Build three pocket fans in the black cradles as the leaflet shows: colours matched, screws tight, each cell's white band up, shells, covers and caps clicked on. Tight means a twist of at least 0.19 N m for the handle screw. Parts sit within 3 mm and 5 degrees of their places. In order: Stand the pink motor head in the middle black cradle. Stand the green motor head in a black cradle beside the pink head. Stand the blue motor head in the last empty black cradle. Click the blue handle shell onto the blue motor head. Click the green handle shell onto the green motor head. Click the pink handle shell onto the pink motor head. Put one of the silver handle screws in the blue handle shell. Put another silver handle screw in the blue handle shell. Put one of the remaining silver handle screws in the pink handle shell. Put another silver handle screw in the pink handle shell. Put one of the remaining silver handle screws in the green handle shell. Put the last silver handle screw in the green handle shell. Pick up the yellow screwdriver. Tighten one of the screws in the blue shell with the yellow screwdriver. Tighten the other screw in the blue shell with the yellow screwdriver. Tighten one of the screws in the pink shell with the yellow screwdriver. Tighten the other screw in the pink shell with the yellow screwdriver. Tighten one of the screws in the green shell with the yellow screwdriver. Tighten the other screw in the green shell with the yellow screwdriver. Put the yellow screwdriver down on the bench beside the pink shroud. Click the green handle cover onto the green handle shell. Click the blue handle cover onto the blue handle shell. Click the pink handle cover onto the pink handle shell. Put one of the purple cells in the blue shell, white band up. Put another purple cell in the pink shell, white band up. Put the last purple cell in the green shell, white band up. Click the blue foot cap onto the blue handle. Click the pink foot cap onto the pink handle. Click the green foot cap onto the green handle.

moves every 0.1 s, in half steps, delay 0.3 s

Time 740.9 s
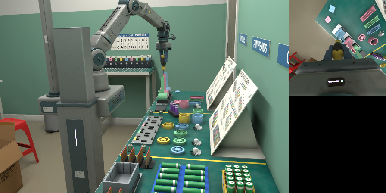C514 R532556723501600500543500410031e480467659

R499502496500622500500
R497502496500622500500
R498502498500622498500
R496502501498622498500
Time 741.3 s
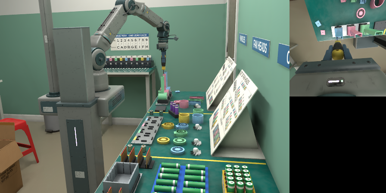C514 R532556722501600499458499409031e475467663

R498502498500622500500
R498502498500624500500
R496502501500624500500
R496502503498622498500
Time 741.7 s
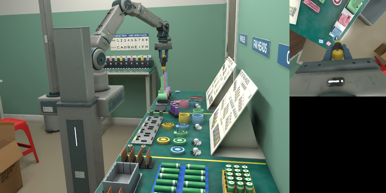C514 R532556722500600498403500474031e470468667

R496502503498614498500
R498502500500574500500
hold
R500502500500506500500
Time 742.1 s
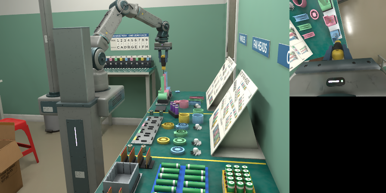C514 R531556722499600498417501556031e465470672

hold
hold
R502494500
R502486500500492500500
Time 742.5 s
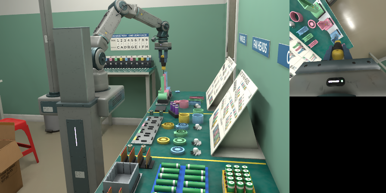C514 R531556722499600498425501567031e464471673

R502486500500454500500e512490482
R500492498500412500500
R504496497500390500500
R504498499502386502500
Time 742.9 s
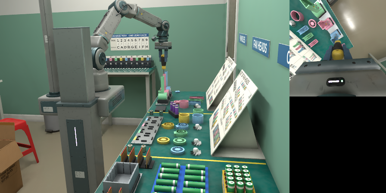C514 R531555722500600498417501556031e465470671

R502500500502386502500
R502500500500386500500
R502498502500386500500
R503498504500386500500
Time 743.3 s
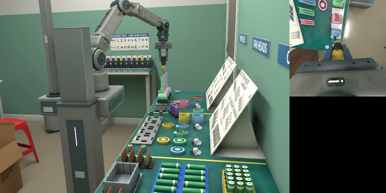C514 R532555722500600498402500479031e470468667

R504500501500386500500
R502500502500384500500
R500500502500384500500
R500500502500386500500
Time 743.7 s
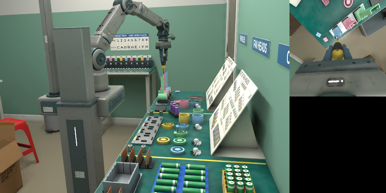C514 R532554722501600499449499414031e474467663

R498500502500386502500
R498500502500386502500e529502478
R498500502500386500500
R498500502500386500500
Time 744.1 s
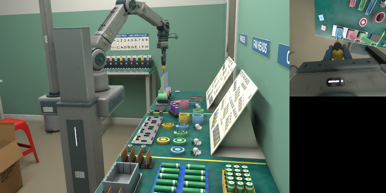C514 R532555723501600500529499404031e478467660

R496500503500386500500
R496500501500384500500
R498500498500384500500
R498498500500386500500
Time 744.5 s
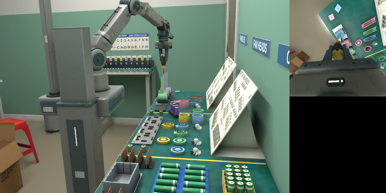C514 R532555724500600500590500457031e483467656

R498498500500386500500
R498500498500386500500
R497500496500386500500e527512480
R498502498500394500500
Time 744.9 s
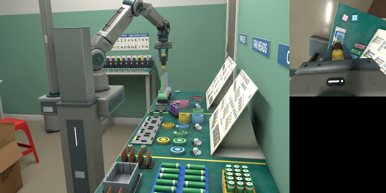C514 R531555724500600500593500538031e488468652

R500506498500432500500
R498510500
R498510500500512500500
R500506500500538500500
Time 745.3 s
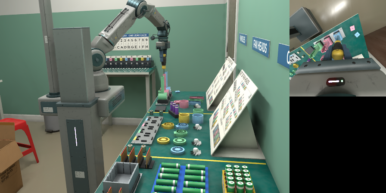C514 R531555723499600499547501588031e492471649

R502504500500574500500
R502504502500604500500
R502504502498620500500
R502504502498624500500
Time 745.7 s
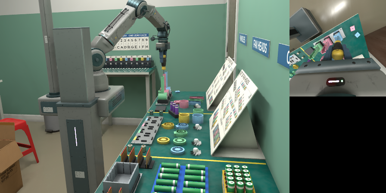C514 R531556723499600500568500574031e491470650

R504504499498624500500
R504504499498624500500
R502504498498624500500
R502504498498624500500
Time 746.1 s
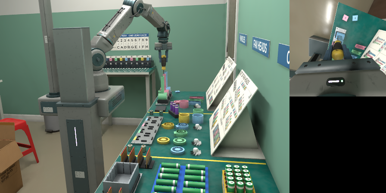C514 R531556724500600501600500496031e486468654

R502504498500624500500e480496517
R502504498498624500500
R500504498498624500500
R499504496498624500500
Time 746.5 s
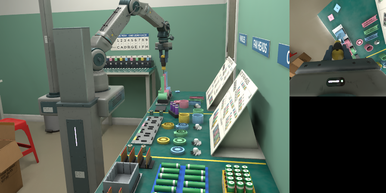C514 R532556723500600500561500421031e481467658

R497504496500624500500
R497504496500624500500
R498504498498624500500
R498504498498624500500
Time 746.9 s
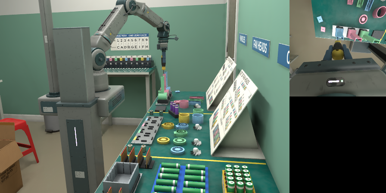C514 R532556723501600500478500403031e476467662

R496504499500624500500
R496504499500624500500
R496504501498624500500
R496504501498624500500e481510521
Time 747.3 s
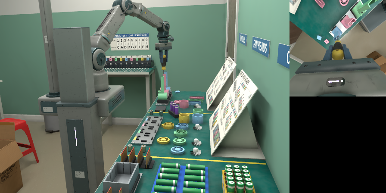C514 R532556722500600499411500455031e471468667

R496506501500624500500
R496504501500616498500
R498504502498574500500
R498504502498530500500
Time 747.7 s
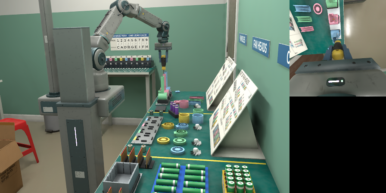C514 R531556722499600498408500540031e467470671

hold
hold
R500496500
R500488500500494500500
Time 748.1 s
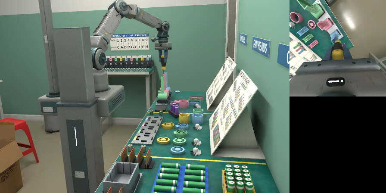C514 R531556722499600498426501568031e465471673

R502488498500456500500
R502492498500412500500
R504498499500388500500
R504498499500386500500
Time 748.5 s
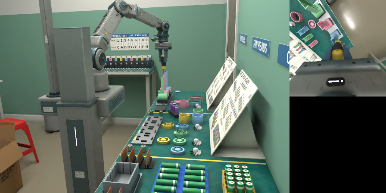C514 R531555722499600498419501558031e465470672

R502498500502386502500
R502500500500386502500
R502500502500386500500
R503500504500386500500
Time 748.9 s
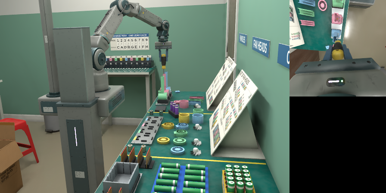C514 R532555722500600498402500481031e469468668

R500498502500386500500
R502500502500386500500e527496476
R500500502500384502500
R500500502500384502500
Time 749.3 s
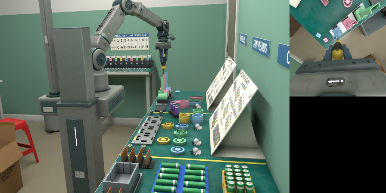C514 R532555722501600498447499415031e473467664

R500500502500386502500
R498500502500386500500
R498500502500386500500
R498500502500386500500
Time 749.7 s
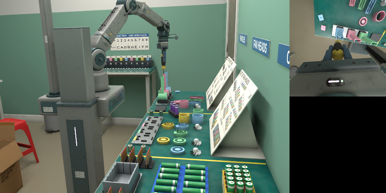C514 R532555723500600499527499404031e479467660

R498500502500386500500
R496500501500386500500
R496500501500386502500
R496498501500384502500
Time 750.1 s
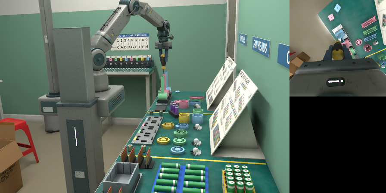C514 R532555724500600500589500455031e483468656

R498500500502384500500
R498500498502386500500e527508478
R497500496500386500500
R500500498500394500500
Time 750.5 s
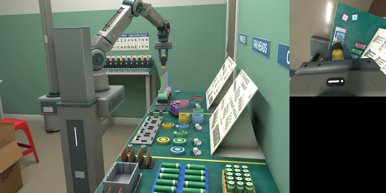C514 R531555724499600500593501536031e487469653

R498506500500432500500
R498510500
R500510500500512500500
R500506500500538500500
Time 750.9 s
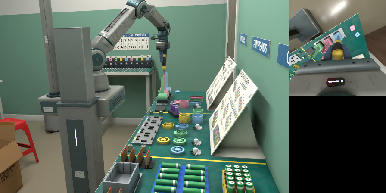C514 R531556723499600499548501587031e492471649

R500504500500574500500
R502504502498604500500
R502504502498620500500
R502504500498624500500
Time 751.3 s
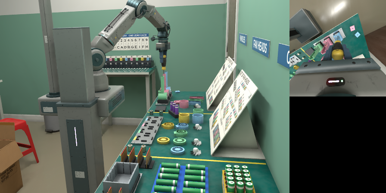C514 R531557723499600500569501572031e491470651

R502504500498624500500
R504504499498624500500
R504504497498624500500e480496517
R502504498500624500500
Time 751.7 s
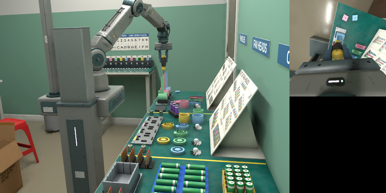C514 R531557724500600501600500495031e485468655

R501504496500624500500
R502504498498624500500
R500504498498624500500
R499504496498624500500
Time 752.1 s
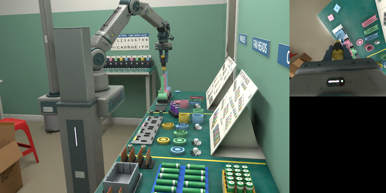C514 R532557723500600501560500420031e481467658

R499504496500624500500
R497506496500624500500
R497506496500624500500
R498506498498624500500
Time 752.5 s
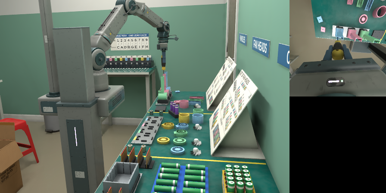C514 R532557723501600499477500403031e475467663

R498506498498624500500
R496506499498624500500
R496506499500624500500e480508519
R496506501500624500500
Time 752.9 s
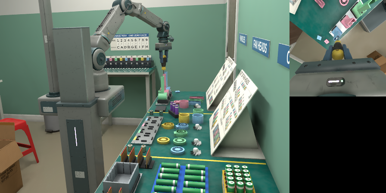C514 R532557722500600498411499455031e470468667

R496506501498624500500
R496506503498616500500
R498506502498574498500
R498506500500530500500
